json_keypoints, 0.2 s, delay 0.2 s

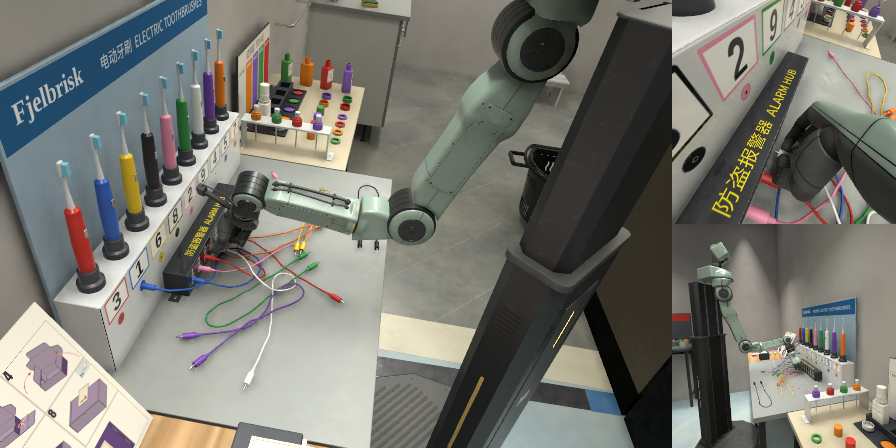R 522 351 21, 9 43 -90, 62 -73 -29, 0, tips 23 42 128, 25 67 131, 8 54 76, -14 52 68. Base. Camera -314 815 844, 55 -58 -60, -66 -75 11
{"arm": {"points": [511.3, 298.9, 128.4, 516.1, 358.3, 23.8, 528.4, 343.7, 18.0], "thumb": [22.6, 41.7, 128.4], "index": [24.5, 66.7, 131.1], "middle": [8.5, 53.7, 75.8], "ring": [-13.6, 52.3, 67.6]}, "base": [0.0, 0.0, 0.000]}

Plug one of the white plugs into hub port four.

{"arm": {"points": [515.0, 305.3, 130.0, 521.9, 363.3, 24.7, 533.2, 347.9, 18.8], "thumb": [25.6, 58.7, 119.4], "index": [28.5, 50.7, 121.1], "middle": [8.5, 53.7, 76.8], "ring": [-13.6, 51.3, 68.6]}, "base": [-0.1, 0.0, 0.000]}
